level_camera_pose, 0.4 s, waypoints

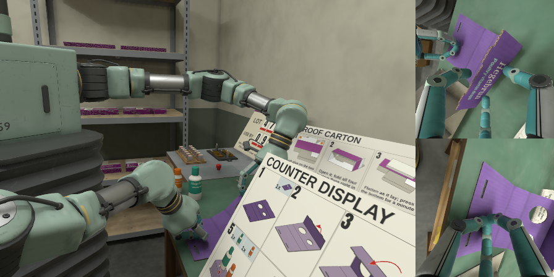R -14 399 614, 40 80 44, 87 -49 10, 0, tips 0 -1 143, 8 7 146, -6 8 145. L 139 311 674, -38 91 -14, 16 21 96, 69, tips 0 46 146, 31 -18 145, -41 -21 146. Base. Camera 413, 1 22 98, 100 -3 0
R496600404540580544587451510000t500500500i500500500m500500500 L535578418462591486516521596069t500500500i500500500m500500500 B500500500

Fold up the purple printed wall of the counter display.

R496601404539581544587452510000t500504498i493494495m505492497 L531576417460591487516521596067t500498500i507496501m503499500
